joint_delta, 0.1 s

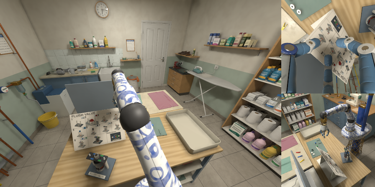R joints -31 32 -31 61 18 85 -111, 591 132 1189, 9 4 -100, -42 91 0, 36, tips 0 -26 146, 22 13 146, -22 13 147. Torso joints 576. Base. Camera 28 128 1625, 83 -22 -51, -25 -97 0

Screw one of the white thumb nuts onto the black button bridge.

R548552504479523459374501t500500501i500500500m500500500 T499 B500500500
